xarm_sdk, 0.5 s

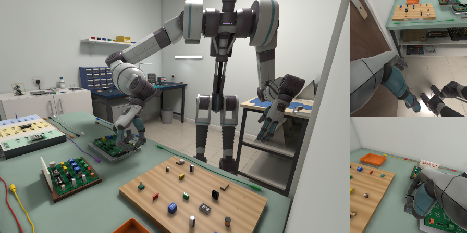R 561 -381 55, 21 28 -94, 77 -64 -2, 2, tips 24 42 133, 27 72 136, 9 56 78. L 256 187 50, -40 -26 -88, -91 25 34, 119, tips 21 14 152, 30 -130 154, 6 -130 154. Base. Camera 1132 -182 376, -95 -8 -31, -9 100 2
right.set_servo_cartesian([560.8, -380.9, 55.4, -178.6, -20.4, 49.7])
right.set_gripper_position(13)
right.move_thumb(23.7, 42.0, 133.4)
right.move_index(27.0, 72.3, 135.9)
right.move_middle(9.0, 56.2, 78.3)
left.set_servo_cartesian([255.7, 187.0, 50.2, 158.8, -19.8, -97.8])
left.set_gripper_position(850)
left.move_thumb(21.4, 13.6, 151.9)
left.move_index(29.9, -129.6, 153.6)
left.move_middle(5.8, -130.1, 154.5)
base.move(0.0, 0.0, 0.0)

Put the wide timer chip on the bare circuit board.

right.set_servo_cartesian([521.9, -491.6, 52.4, -178.5, -20.4, 49.7])
right.set_gripper_position(0)
right.move_thumb(25.1, 52.9, 128.4)
right.move_index(28.2, 62.3, 131.1)
right.move_middle(9.0, 56.2, 78.2)
left.set_servo_cartesian([255.7, 187.1, 49.9, 158.8, -19.7, -97.8])
left.move_thumb(21.3, 13.5, 151.9)
left.move_middle(5.7, -130.1, 154.5)
base.move(0.0, -0.2, 0.0)
